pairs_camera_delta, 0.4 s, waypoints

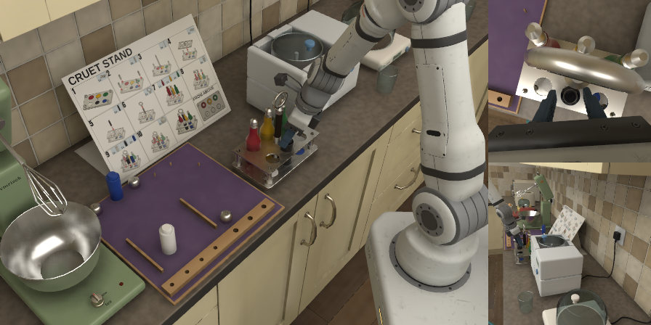R 110 -66 1357, -33 57 75, 38 -65 66, 43. Base. Camera 1011, 1 -71 -70

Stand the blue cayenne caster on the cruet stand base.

position x=-25 y=-14 z=-78 rotation rx=-0.3 ry=+0.3 rz=+0.3 | base forward=+1 left=+0 turn_left=+0.0
